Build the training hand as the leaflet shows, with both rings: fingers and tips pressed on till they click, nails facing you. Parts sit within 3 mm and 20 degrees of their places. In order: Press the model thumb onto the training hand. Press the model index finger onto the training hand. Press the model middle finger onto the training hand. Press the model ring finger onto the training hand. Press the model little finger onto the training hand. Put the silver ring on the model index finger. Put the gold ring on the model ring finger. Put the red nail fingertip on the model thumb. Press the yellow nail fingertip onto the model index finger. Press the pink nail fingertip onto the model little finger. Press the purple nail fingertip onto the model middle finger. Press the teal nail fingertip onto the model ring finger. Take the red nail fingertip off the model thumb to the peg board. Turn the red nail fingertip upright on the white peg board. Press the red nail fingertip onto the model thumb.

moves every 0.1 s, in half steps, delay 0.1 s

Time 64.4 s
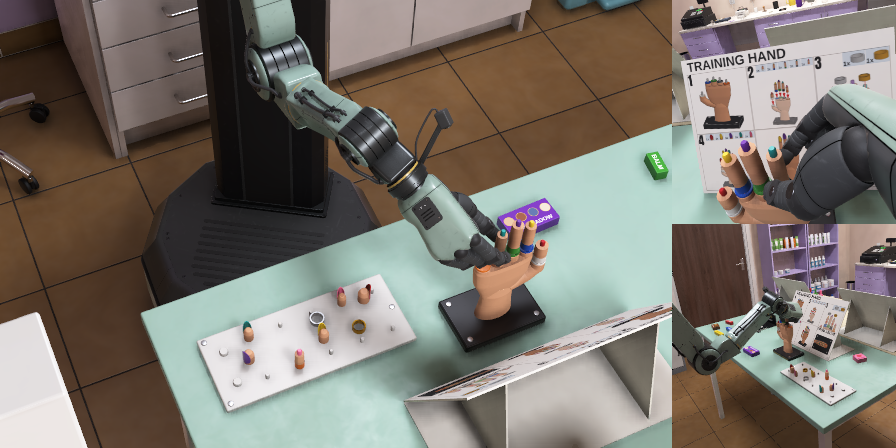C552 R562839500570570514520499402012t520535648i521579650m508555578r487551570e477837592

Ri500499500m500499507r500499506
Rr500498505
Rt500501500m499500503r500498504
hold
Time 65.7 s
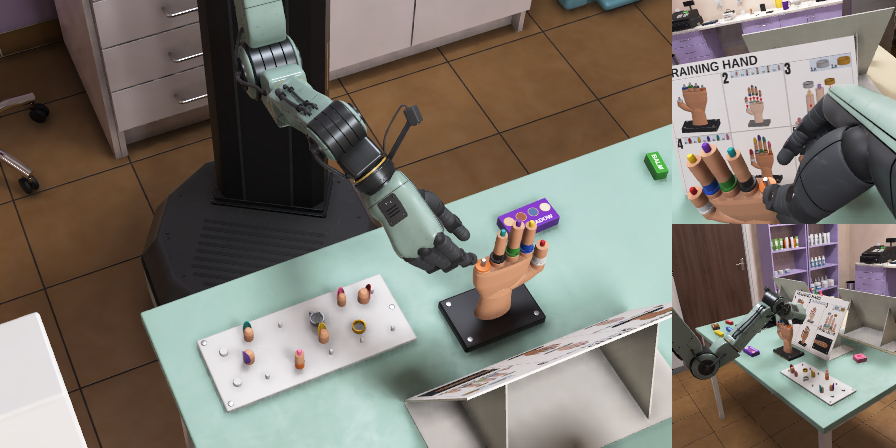C552 R545838498570571507511499401013t519533649i521579650m508552590r487548580e470840596

R426522496500536502500
R426524494500536504500
R426526492502536504500
R428530494502536504500
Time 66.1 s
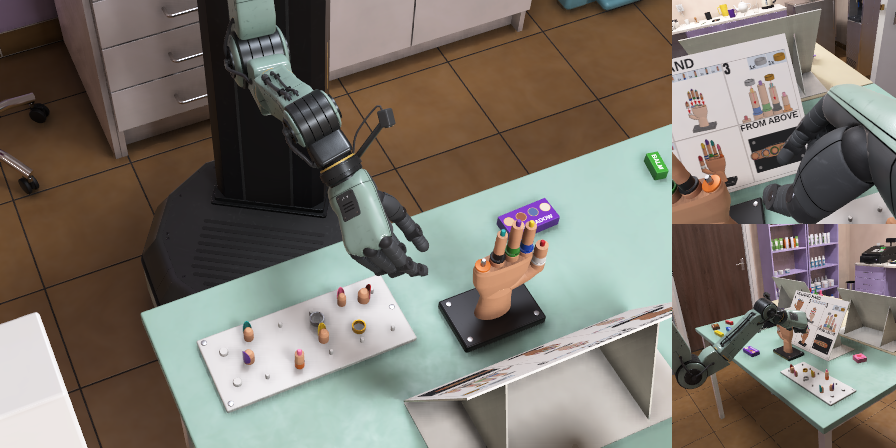C552 R528843496568572489484499401013t519533649i521579650m508552590r487548580e466843607

R430532494502536504500
R430532492502536504500
R430534492502538504500
R432534490500538504500
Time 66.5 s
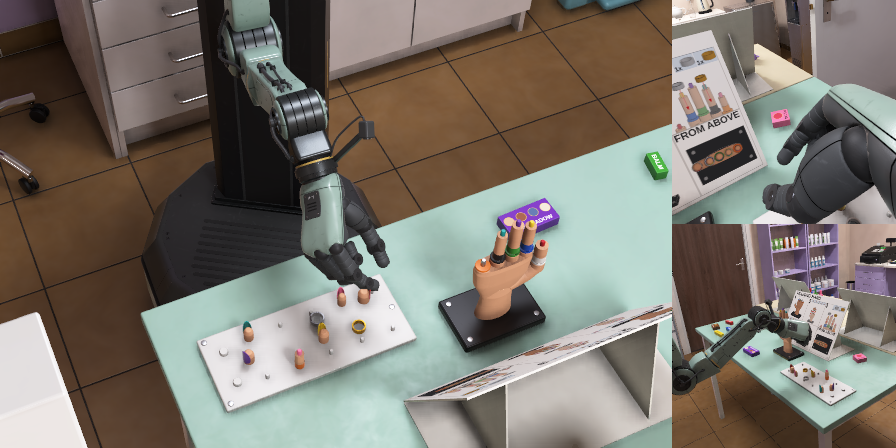C552 R512850493561574472458501409013t519533649i521579650m508552590r487548580e463845614

R434536490502536504500
R435538488502536504500
R437540488502534504500
R443538487502528502500
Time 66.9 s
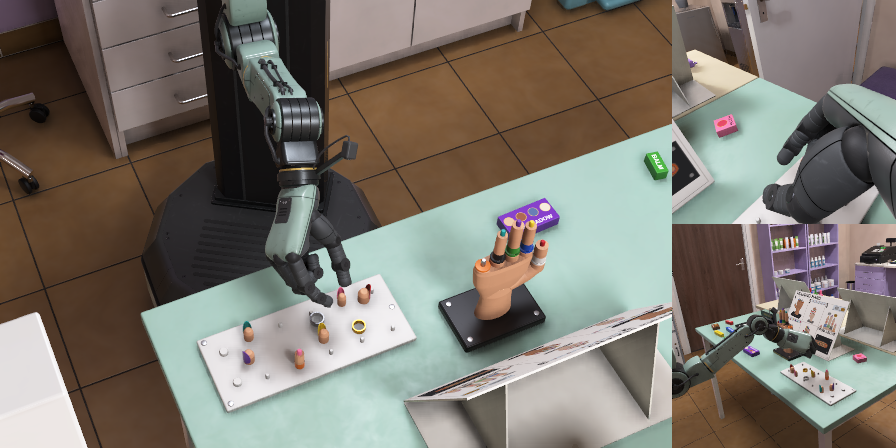C552 R498857491551576459437500422013t519533649i521579650m508552590r487548580e462845618

R449536487502520502500
R455534485500512502500
R465534484
R475534483
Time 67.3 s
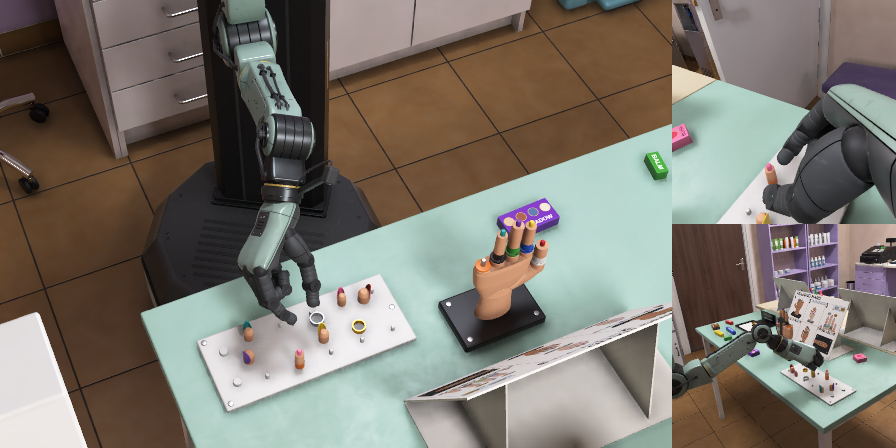C552 R486865487544576452426500433013t519533649i521579650m508552590r487548580e461845618

R485524487
hold
hold
hold
